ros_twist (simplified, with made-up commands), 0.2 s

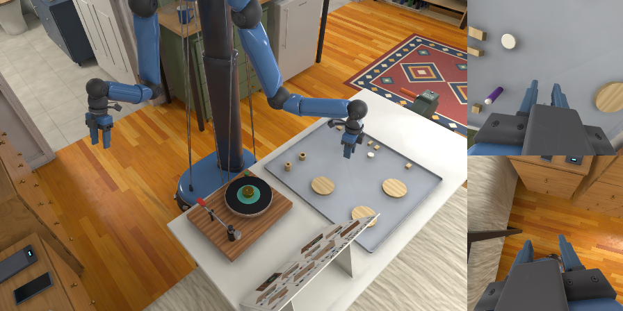R 523 -260 194, 38 -4 -92, -10 -100 0, 50. L 162 678 60, 2 6 -100, 95 -31 0, 29. Base. Camera 1210 617 1109, -62 -28 -73, -34 94 -6

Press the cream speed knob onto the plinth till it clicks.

right_twist: {linear: {x: 0.000, y: 0.000, z: 0.000}, angular: {x: 0.00, y: 0.00, z: 0.00}}
right_gripper: {position: 0.050}
left_twist: {linear: {x: -0.116, y: 0.196, z: -0.021}, angular: {x: -0.04, y: 0.06, z: 0.48}}
left_gripper: {position: 0.029}
cmd_vel: {linear: {x: 0.000, y: 0.000}, angular: {z: 0.00}}
